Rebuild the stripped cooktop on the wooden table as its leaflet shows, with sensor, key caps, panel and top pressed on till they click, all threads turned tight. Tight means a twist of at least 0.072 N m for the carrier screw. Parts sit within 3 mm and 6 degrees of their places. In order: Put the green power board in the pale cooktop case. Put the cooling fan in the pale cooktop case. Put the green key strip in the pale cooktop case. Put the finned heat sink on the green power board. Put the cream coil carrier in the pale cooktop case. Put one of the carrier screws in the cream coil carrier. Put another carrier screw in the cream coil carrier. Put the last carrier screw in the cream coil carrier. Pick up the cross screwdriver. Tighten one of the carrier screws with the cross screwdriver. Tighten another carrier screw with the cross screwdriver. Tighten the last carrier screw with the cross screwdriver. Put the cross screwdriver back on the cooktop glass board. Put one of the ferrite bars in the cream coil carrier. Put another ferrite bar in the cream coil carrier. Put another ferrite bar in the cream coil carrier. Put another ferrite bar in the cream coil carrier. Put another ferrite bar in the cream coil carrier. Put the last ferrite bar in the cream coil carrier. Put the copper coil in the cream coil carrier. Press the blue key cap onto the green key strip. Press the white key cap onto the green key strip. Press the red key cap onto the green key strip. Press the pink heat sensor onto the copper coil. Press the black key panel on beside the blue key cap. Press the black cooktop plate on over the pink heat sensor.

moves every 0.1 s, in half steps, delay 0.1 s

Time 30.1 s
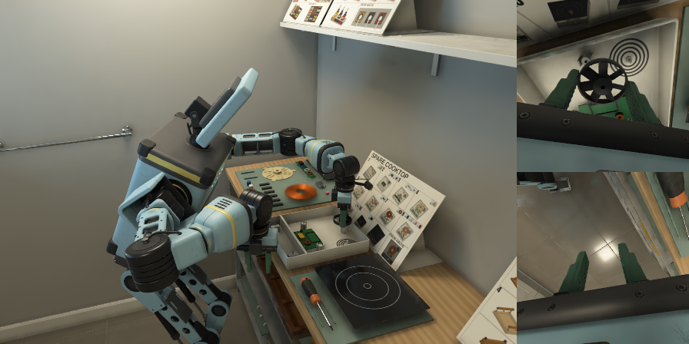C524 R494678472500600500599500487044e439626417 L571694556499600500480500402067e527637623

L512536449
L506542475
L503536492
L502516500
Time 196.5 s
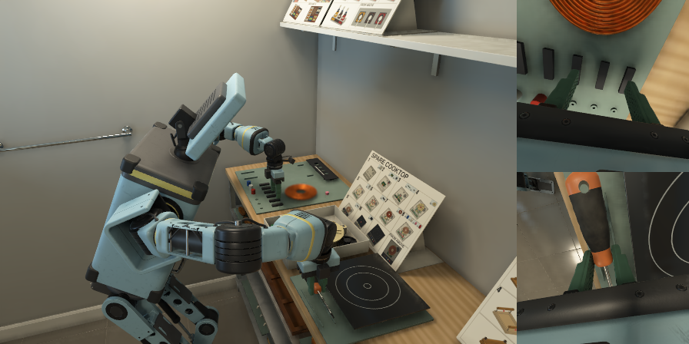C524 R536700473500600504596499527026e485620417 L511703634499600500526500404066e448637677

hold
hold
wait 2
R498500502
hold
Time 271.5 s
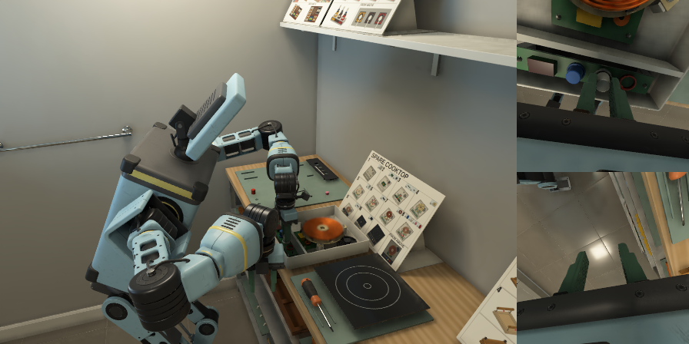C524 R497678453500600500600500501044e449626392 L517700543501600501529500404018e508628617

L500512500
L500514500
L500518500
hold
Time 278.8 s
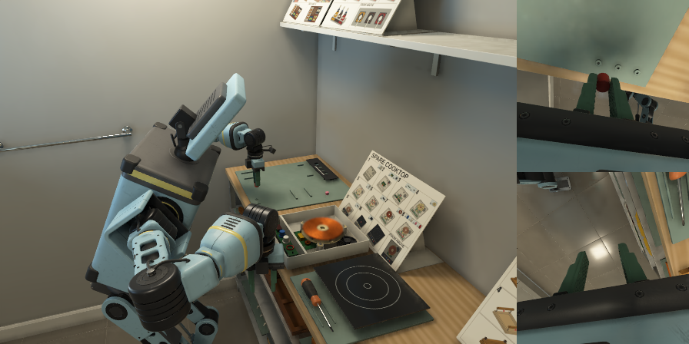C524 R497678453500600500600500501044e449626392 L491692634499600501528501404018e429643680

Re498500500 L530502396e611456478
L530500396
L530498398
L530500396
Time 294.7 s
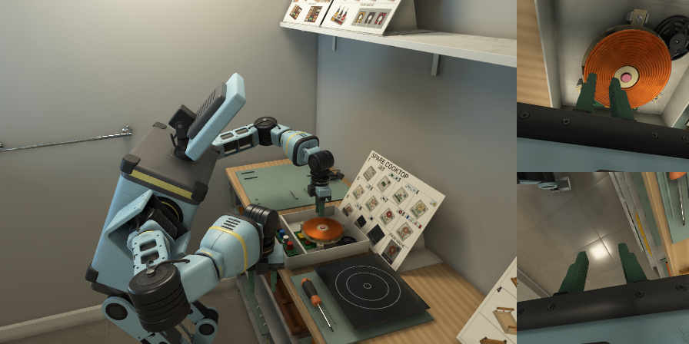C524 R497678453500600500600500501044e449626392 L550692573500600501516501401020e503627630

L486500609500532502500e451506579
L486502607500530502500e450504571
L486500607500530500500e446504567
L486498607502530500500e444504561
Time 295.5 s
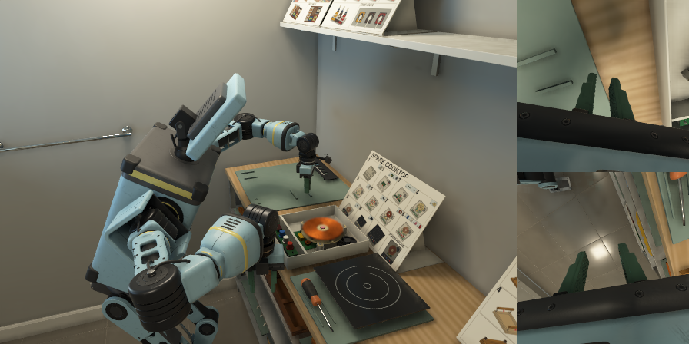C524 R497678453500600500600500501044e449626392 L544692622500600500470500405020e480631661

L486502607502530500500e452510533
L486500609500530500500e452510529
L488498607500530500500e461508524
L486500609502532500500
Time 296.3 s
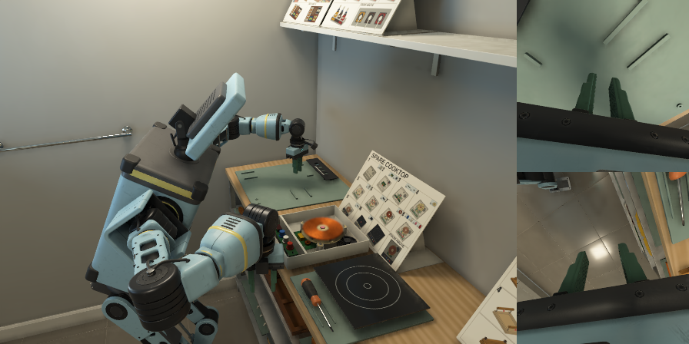C524 R497678453500600500600500501044e449626392 L538692670500600500430500429020e461635672

L486500607500530500500
L488500603502528500500e506496498
L489500586502524500500e512492497
L492500564502520500500
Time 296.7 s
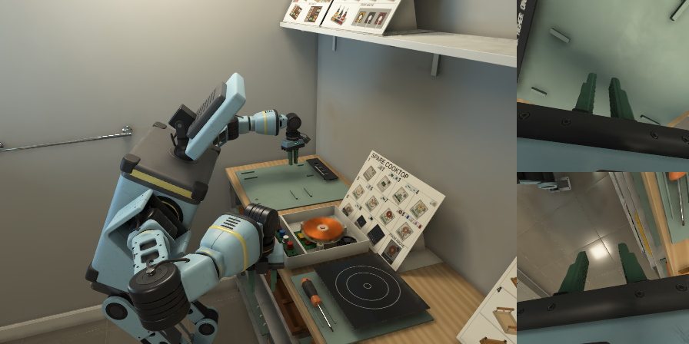C524 R497678453500600500600500501044e449626392 L534692693500600499416499446020e460636673

L498500534
L501500510
L500500500500502500500
L500500500
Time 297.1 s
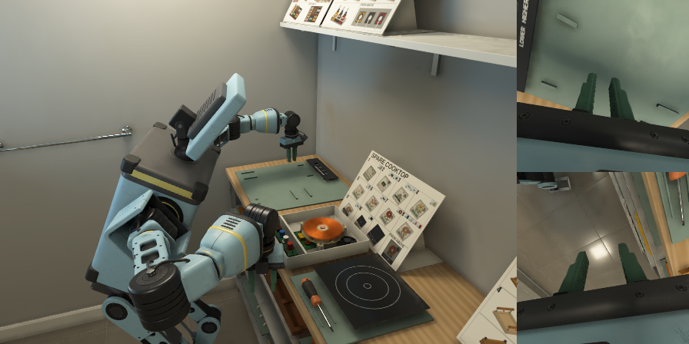C524 R497678453500600500600500501044e449626392 L534692700500600500412500452020e462636672

hold
B500501500
B500504497
B500509492
B500516486
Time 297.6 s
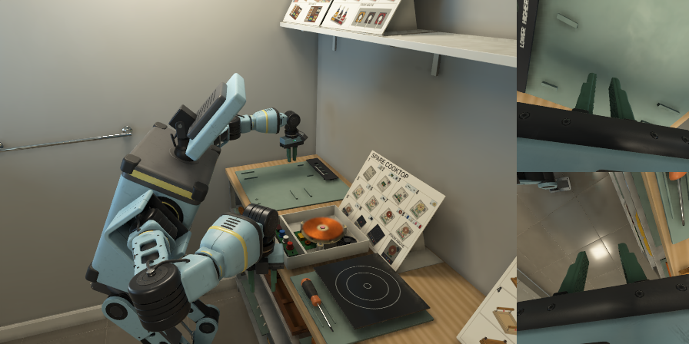C524 R497678453500600500600500500044e449626392 L534692700500600500412500453020e463636673

B501522480
B501526476
B501530474
B501533471
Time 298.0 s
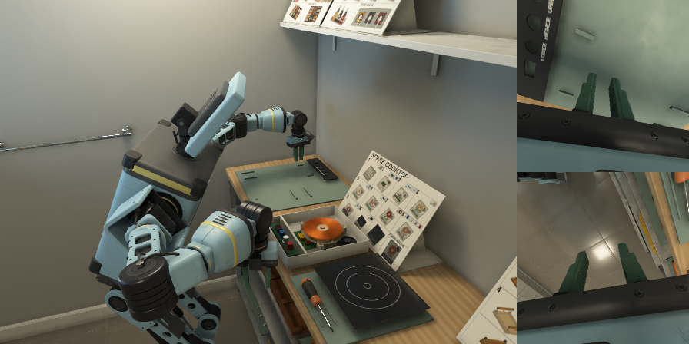C524 R493678458500600500600500495044e441626399 L544692702500600500409500458020e471636678

B501533470
B500533470
B500532472
B501529474
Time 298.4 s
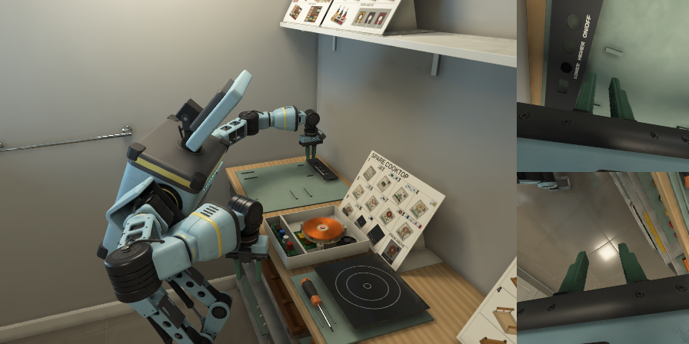C524 R487678465500600500599500486044e430626412 L560692704500600500406499466020e485636687

B501525477
B501519482
B500514487
B500508493
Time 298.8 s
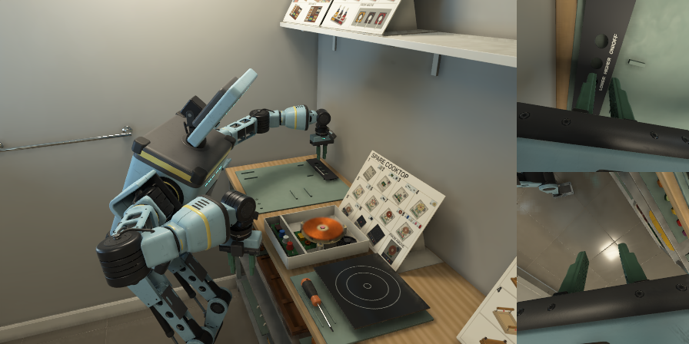C524 R482678472500600500598500479044e422626422 L573692704500600499404499473020e496636692

hold
hold
hold
hold
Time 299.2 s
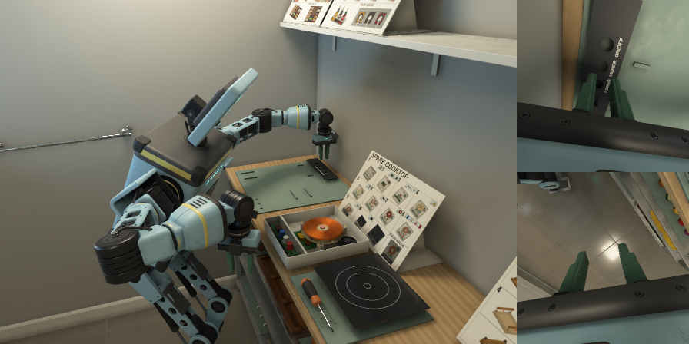C524 R482678472500600500597500477044e421626424 L575692704500600500403499474020e498636693

hold
L500500500500500500540
L500500500500500500540
L500500500500500500540
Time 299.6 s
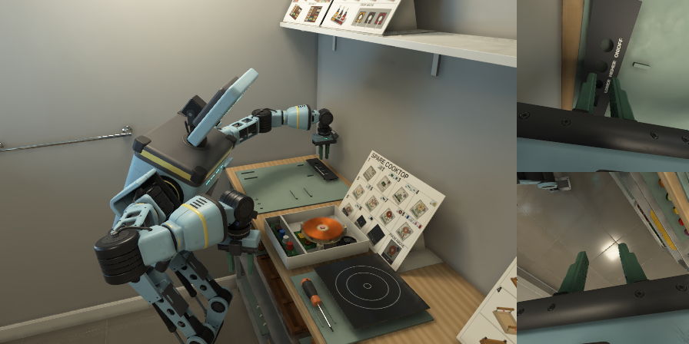C524 R482678472500600500597500477044e421626424 L575692704500600500403500474021e498636693

L500500500500500500540
L500500500500500500532
hold
hold
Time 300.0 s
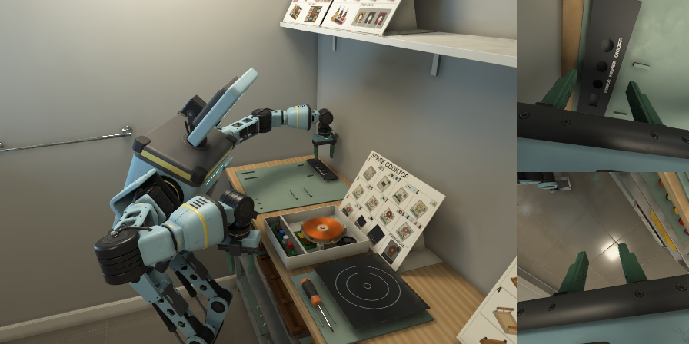C524 R482678472500600500597500477044e421626424 L575692704500600500403500474079e498636693

hold
L500502500
L499520506
L498540513
L500552510498500502500
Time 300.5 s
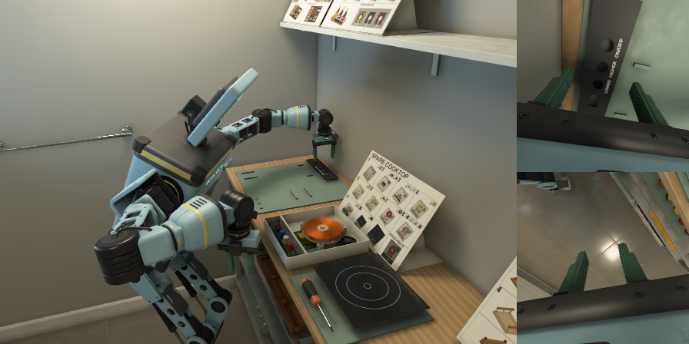C524 R482678472500600500597500477044e421626424 L575694704500600500403500474082e498636693

L500556502
L500552500
L500544500
L500526500
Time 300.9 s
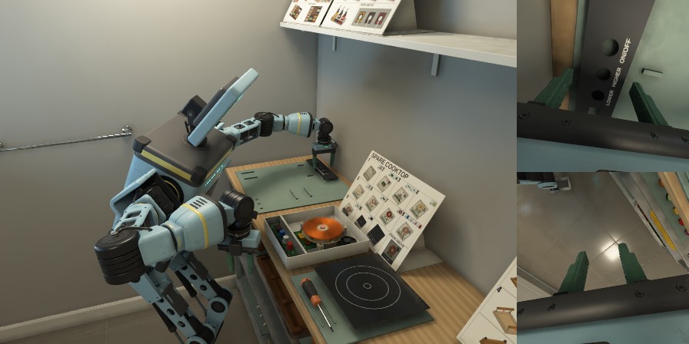C524 R482678472500600500597500477044e421626424 L574706705499600499403498474082e500640692

L500510500
hold
hold
hold
hold
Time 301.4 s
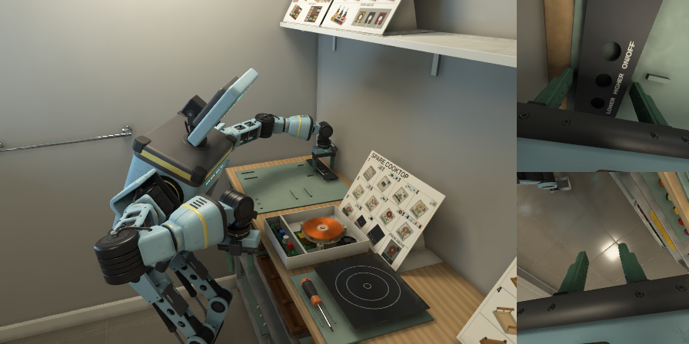C524 R482678472500600500597500477044e421626424 L575709705499600499403499474082e500641692

hold
L498500498
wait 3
L500500500500500500476
hold
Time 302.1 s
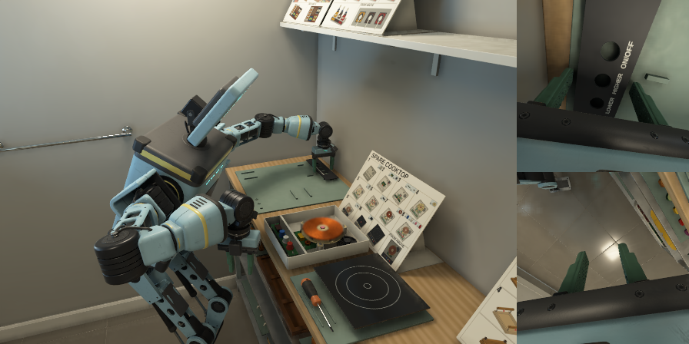C524 R482678472500600500597500477044e421626424 L574709705499600499403499474082e500641692

hold
hold
L500488500
L500462500
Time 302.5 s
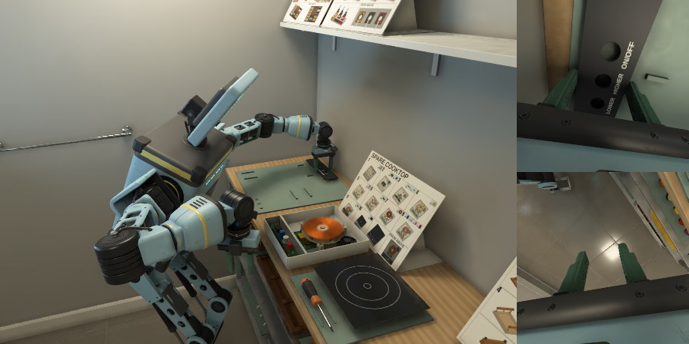C524 R482678472500600500597500477044e421626424 L574709705499600499403499474069e500641692

L498440490
L490430469
L480438447e471476521
L472464424500498500500
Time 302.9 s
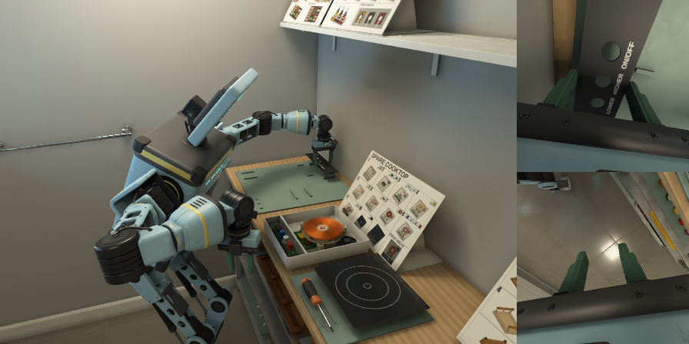C524 R482678472500600500597500477044e421626424 L573698702499600499403499474069e497638694

L465486407
L464498403
L466500402
L466500400
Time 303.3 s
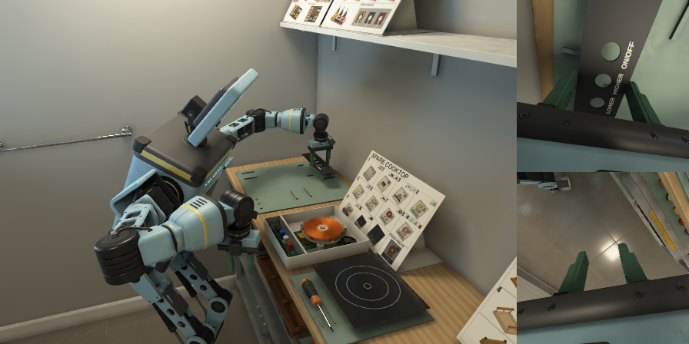C524 R482678472500600500597500477044e421626424 L566693683500600500404499473069e491637699

L464502401
L464502401e508494497
L464500401500500500500e515490491
L466500400e520490488
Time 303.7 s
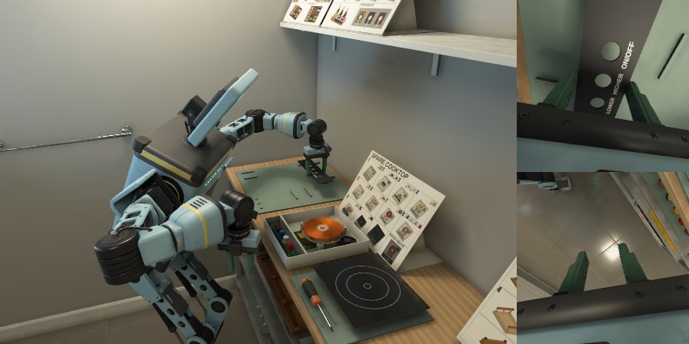C524 R482678472500600500597500477044e421626424 L559693662499600500404499473069e491637698

L466502400e527492481
L466500400e532490476
L464500401e537490471
L464500401498500500500e541488466
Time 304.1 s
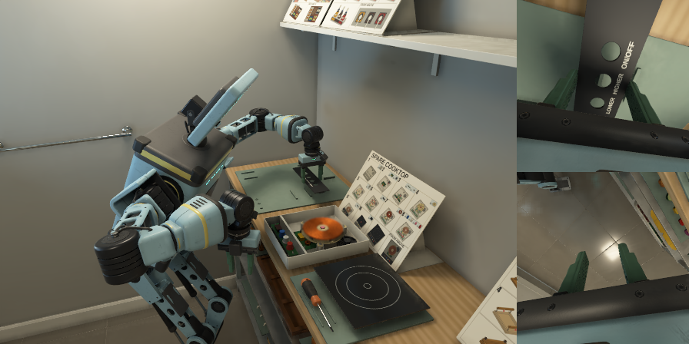C524 R482678472500600500597500477044e421626424 L551693640500600500404500473069e497635694

L464500401e544486462
L464500401e548484453
L464500403e549486446
L466500402e550486440
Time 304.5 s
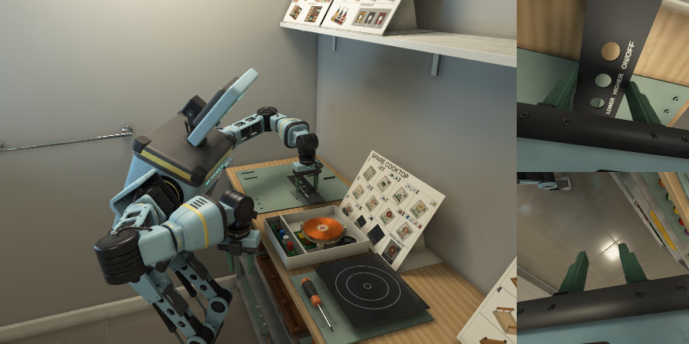C524 R482678472500600500597500477044e421626424 L543693618500600500404500473069e507631686

L464500403500498500500e551484432
L464500401
L464500401
L464500403
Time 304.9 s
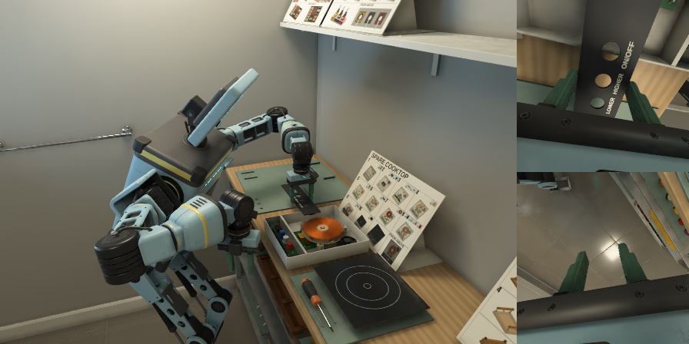C524 R482678472500600500597500477044e421626424 L535693596500600500404500472069e518628670

L466498402e537490412
L464498403e531486403
L464500401e526488404
L464500403e520494405
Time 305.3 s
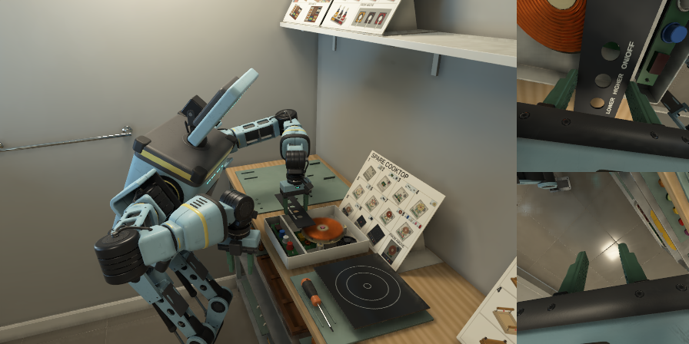C524 R482678472500600500597500477044e421626424 L527693574500600501404500472069e527626650

L464500403e513496404
L467500406e507500403
L471500416e501500414
L477506439e499506437
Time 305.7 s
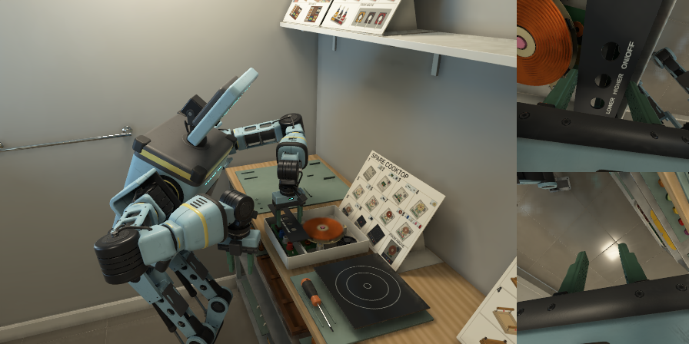C524 R482678472500600500597500477044e421626424 L520693553500600500404500472069e530625628

L487504464498498500500e498502464
L496506487
hold
hold
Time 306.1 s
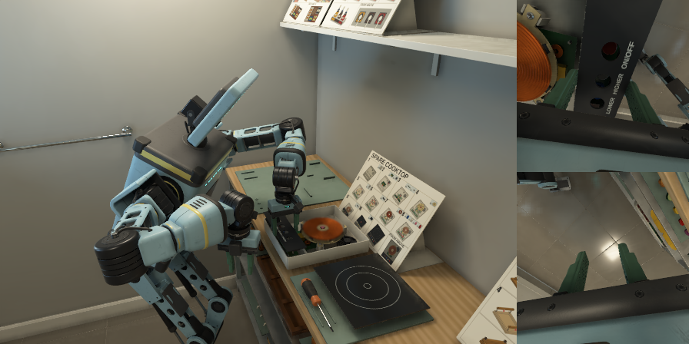C524 R482678472500600500597500477044e421626424 L517694544500600500404500471069e529626619

hold
L500512500
L502524500502500502500
L502518500
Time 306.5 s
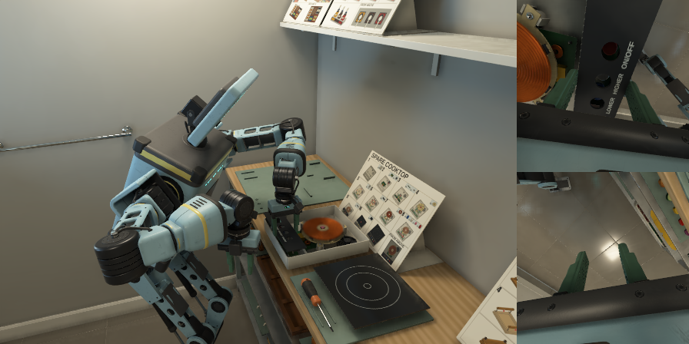C524 R482678472500600500597500477044e421626424 L517695544500600500404500471069e529627619

hold
L500500500
hold
hold
L500506500
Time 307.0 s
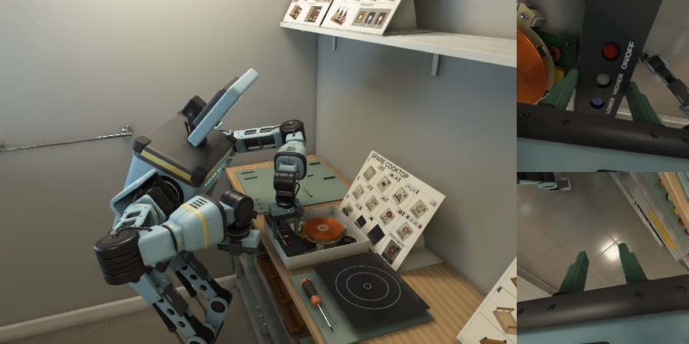C524 R482678472500600500597500477044e421626424 L517698544499600501404500471069e530628618

L500512500
L500514500
L500514500
L500514502
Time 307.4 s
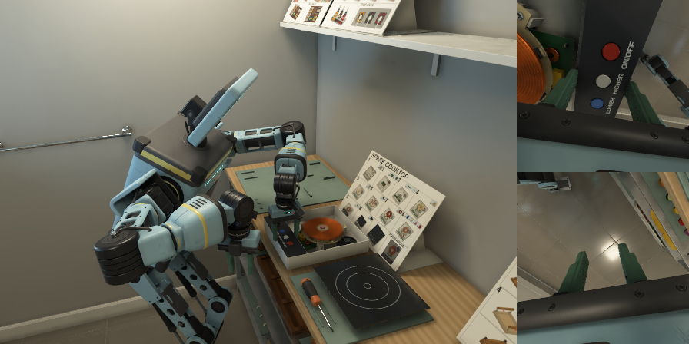C524 R481678472500600500597500477044e421626424 L517700544499600500404500471069e530629618

L500518502
L500524502
L500528502
hold
L500528502
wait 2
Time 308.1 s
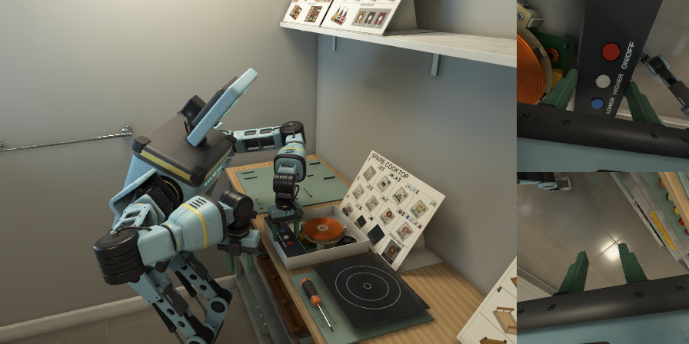C524 R481678473500600500597500477044e421626424 L517700544500600500404500471069e530630618

L500522502
L500514502
L500508502
L500502502
L500498502
L500496502
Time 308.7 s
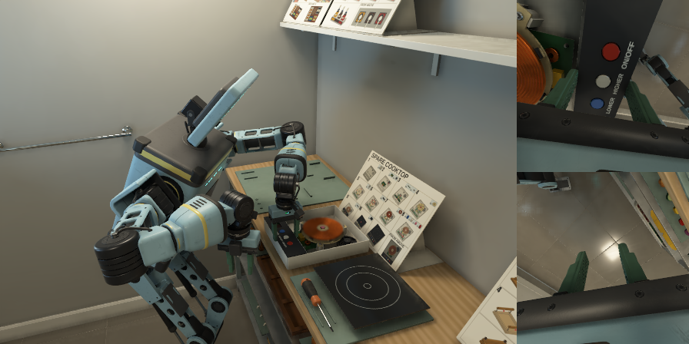C524 R482678472500600500597500477044e421626424 L517700544499600500404500471069e530630618

hold
hold
hold
L502490500
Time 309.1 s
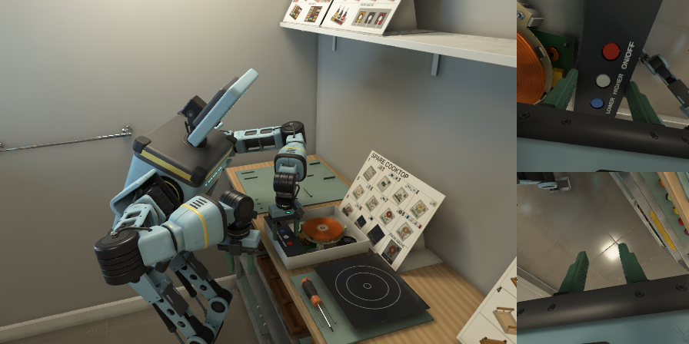C524 R482678472500600500597500477044e421626424 L517699544499600501404500471069e530630618

L500484500
L500488500
hold
hold
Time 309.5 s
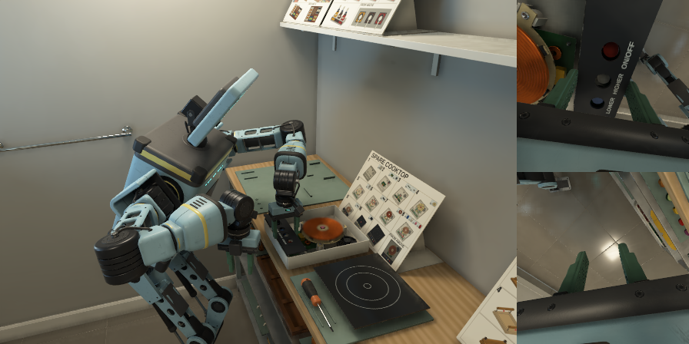C524 R482678472500600500597500477044e421626424 L517697544500600501404500471069e530628618

L500502500
L500504500
L500504500
hold
hold
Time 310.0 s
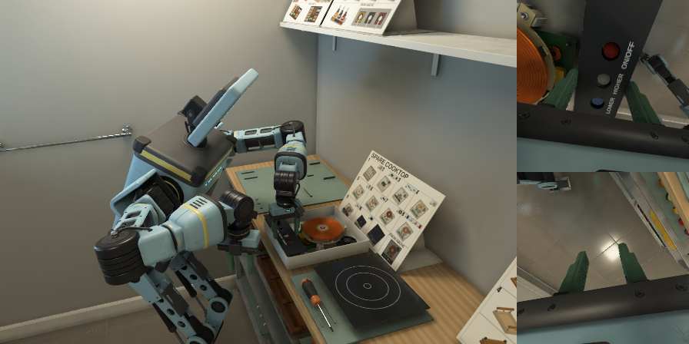C524 R482678472500600500597500477044e421626424 L517698544499600501404500471069e530629618

L498502498
hold
L500506500
L500512500
L500514500e500500500
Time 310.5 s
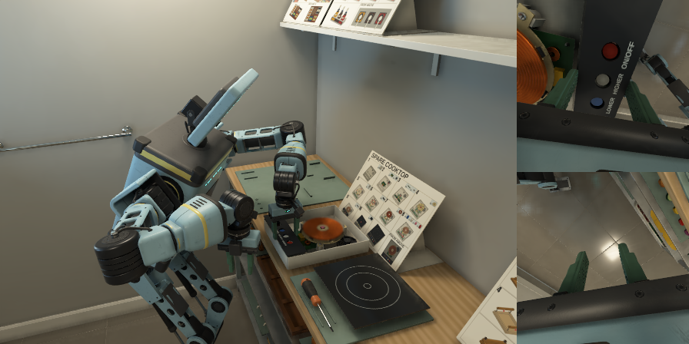C524 R482678472500600500597500477044e421626424 L517699544499600501404500471069e530629618

L500512500
L500514500
L500520500
L500524500
